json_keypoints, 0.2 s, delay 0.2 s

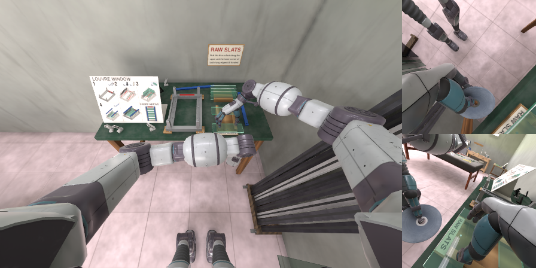R 685 -173 49, -20 0 -98, -11 99 2, 90, tips 24 1 153, 33 111 155, 10 111 152. L 502 -189 9, 74 -23 -63, 60 -19 78, 0, tips 23 -49 152, 35 -66 155, 8 -67 155. Base. Head 0 54. Camera 113 2 726, 58 0 -81, 0 -100 0
{"right": {"points": [708.7, -172.9, 166.3, 690.9, -227.3, 47.5, 678.6, -118.6, 50.0], "thumb": [24.1, 1.1, 152.6], "index": [33.5, 111.3, 154.7], "middle": [10.2, 110.8, 152.4]}, "left": {"points": [413.4, -162.4, 84.3, 508.5, -191.3, 16.3, 496.5, -187.5, 0.8], "thumb": [23.5, -49.0, 151.9], "index": [34.7, -66.2, 155.0], "middle": [8.0, -66.9, 154.7]}, "base": [0.0, 0.0, 0.000], "head": [0.002, 0.951]}

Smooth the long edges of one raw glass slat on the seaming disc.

{"right": {"points": [707.0, -177.6, 139.8, 686.3, -228.9, 20.7, 674.4, -123.4, 24.8], "thumb": [21.3, 5.6, 153.6], "index": [33.4, 111.5, 154.7], "middle": [9.3, 111.7, 154.5]}, "left": {"points": [421.0, -161.9, 86.2, 512.9, -190.6, 13.9, 500.3, -186.5, -1.0], "thumb": [20.5, -68.0, 143.9], "index": [31.9, -57.1, 151.0], "middle": [8.1, -61.0, 151.7]}, "base": [-0.1, 0.2, 0.000]}
